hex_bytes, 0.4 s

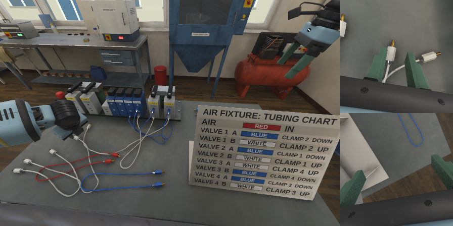R 408 180 419, -16 98 7, 39 0 92, 110. L -448 468 347, -44 87 24, 45 -2 89, 31. Base. Head 5 44. Camera 1370, 0 69 72, 100 0 0

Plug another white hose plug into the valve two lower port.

8008008008008008000007E67CF85983880F7EAB8C800800800800800
